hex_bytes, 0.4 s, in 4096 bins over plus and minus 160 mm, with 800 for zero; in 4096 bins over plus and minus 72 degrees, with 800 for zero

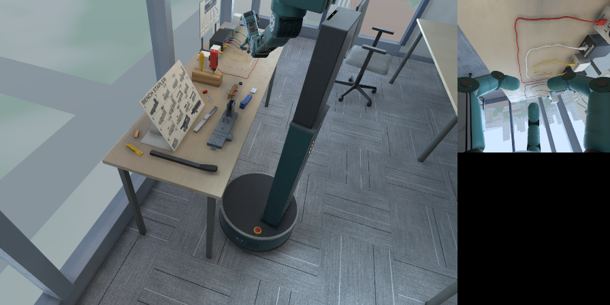R 192 806 1682, -5 82 57, -66 -45 60, 45, tips 0 -31 137, 26 15 136, -26 15 136. Base. Camera 1024, 5 72 69, 100 -7 0

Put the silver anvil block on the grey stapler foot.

91069B86D7E87DB659B14800800800800800800800800800800800800
